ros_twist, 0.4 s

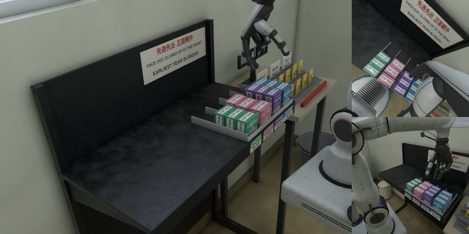R 422 -63 224, -51 -11 -85, 85 9 -52, 120, tips 21 -4 177, 34 137 178, 9 137 178, -14 58 94, -30 56 84. Base. Camera -262 942 651, 68 -55 -48, -66 -75 -8

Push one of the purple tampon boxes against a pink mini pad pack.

twist: {linear: {x: -0.047, y: -0.006, z: 0.002}, angular: {x: 0.09, y: -0.12, z: 0.01}}
gripper: {position: 0.120}
thumb: {thumb_x: 0.000, thumb_y: 0.000, thumb_z: 0.000}
index: {index_x: 0.000, index_y: 0.000, index_z: 0.000}
middle: {middle_x: 0.000, middle_y: 0.000, middle_z: 0.000}
ring: {ring_x: 0.000, ring_y: 0.000, ring_z: 0.000}
little: {little_x: 0.000, little_y: 0.000, little_z: 0.000}
cmd_vel: {linear: {x: 0.000, y: 0.000}, angular: {z: 0.000}}
